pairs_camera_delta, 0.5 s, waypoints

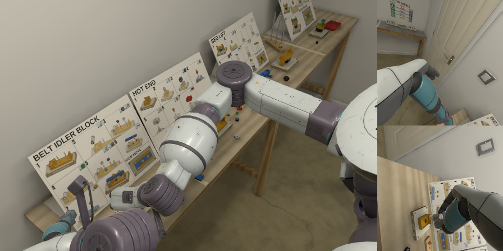R -176 238 1074, 3 21 98, -100 -3 4, 6, tips 22 41 153, 23 78 155, 9 56 79. L -288 221 650, -42 3 91, 74 -56 36, 119, tips 21 13 152, 30 -130 154, 6 -130 154. Base. Camera 1017, 0 -76 -65

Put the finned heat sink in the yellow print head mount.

R: position x=-8 y=+4 z=+63 rotation rx=-1.6 ry=-0.7 rz=+1.0 grip=-6 thumb thumb_x=+0 thumb_y=+6 thumb_z=-2 index index_x=+1 index_y=-6 index_z=-1 middle middle_x=+0 middle_y=+0 middle_z=+0 | L: position x=+0 y=+0 z=+0 | base forward=+0 left=+0 turn_left=+0.0
